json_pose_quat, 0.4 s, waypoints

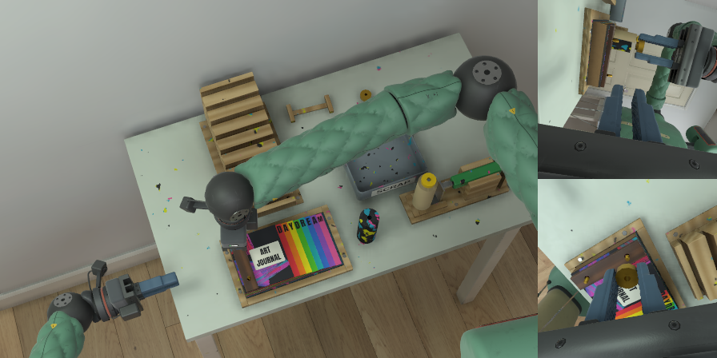R 570 311 107, 0 1 -100, 96 -27 0, 23. L 531 460 84, 3 -100 0, 0 0 100, 12. Base. Camera -30 371 1708, 40 -9 -91, -30 -95 -4
{"right": {"position": [0.570, 0.311, 0.107], "rotation": [0.004, -0.796, -0.605, -0.002], "gripper": 0.023}, "left": {"position": [0.531, 0.460, 0.084], "rotation": [0.707, 0.707, 0.011, 0.014], "gripper": 0.012}, "base": [0.000, 0.000, 0.000]}

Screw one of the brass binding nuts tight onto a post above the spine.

{"right": {"position": [0.570, 0.313, 0.077], "rotation": [-0.003, -0.792, -0.611, 0.000], "gripper": 0.000}, "left": {"position": [0.531, 0.460, 0.083]}}
